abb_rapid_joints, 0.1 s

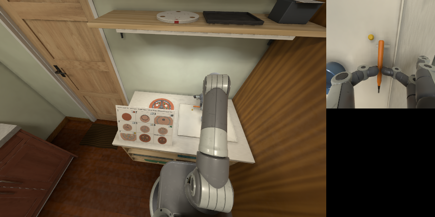R joints 3 58 -15 74 4 55 -36, 730 -134 895, 5 1 -100, 100 -3 5, 5, tips 0 -17 157, 30 106 172, 0 12 160, -30 100 174. Torso joints 838. Base. Camera 17 164 1702, 63 6 -77, 10 -100 0
MoveAbsJ [2.6,58.2,-15.1,74.0,4.0,55.2,-35.7], vmax, fine, tool0;
g_MoveTo 5.1;
Set_thumb [0.0,-16.6,157.4];
Set_index [30.3,106.0,171.5];
Set_middle [0.0,11.7,159.6];
Set_ring [-30.3,100.1,173.6];
Set_torso [838.3];
Set_base [0.0,0.0,0.0];

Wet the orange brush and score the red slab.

MoveAbsJ [6.1,52.1,-12.8,79.0,7.4,57.4,-36.5], vmax, fine, tool0;
g_MoveTo 0.0;
Set_thumb [0.0,-8.1,153.4];
Set_index [30.3,112.4,167.0];
Set_middle [0.0,0.3,154.0];
Set_ring [-30.3,102.4,172.3];
